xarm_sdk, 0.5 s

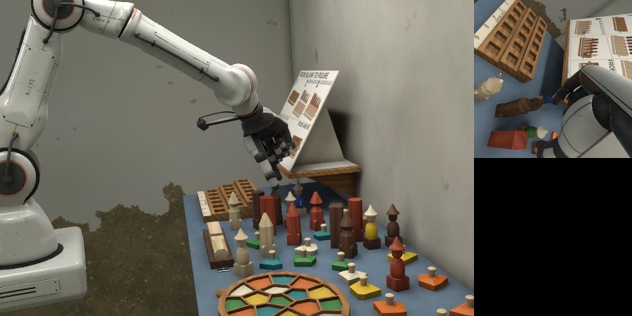R 680 107 136, 30 -15 -94, 44 90 -1, 54, tips 21 15 177, 22 118 178, 9 62 105, -14 57 94, -30 56 85. Base. Camera 206 -1208 433, 27 95 -17, 96 -29 -8
arm.set_servo_cartesian([680.3, 107.3, 136.4, -179.7, 19.5, 154.2])
arm.set_gripper_position(336)
arm.move_thumb(21.1, 14.8, 176.6)
arm.move_index(21.6, 117.9, 178.0)
arm.move_middle(9.0, 62.0, 105.0)
arm.move_ring(-14.0, 56.9, 93.7)
arm.move_little(-30.0, 55.7, 84.6)
base.move(0.0, 0.0, 0.0)

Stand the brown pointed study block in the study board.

arm.set_servo_cartesian([688.8, 148.8, 135.2, -179.9, 24.0, 169.4])
arm.move_thumb(21.5, 14.6, 176.6)
arm.move_index(21.6, 117.8, 178.0)
arm.move_middle(9.1, 62.0, 105.1)
arm.move_ring(-14.0, 56.9, 93.0)
arm.move_little(-29.7, 55.8, 85.2)
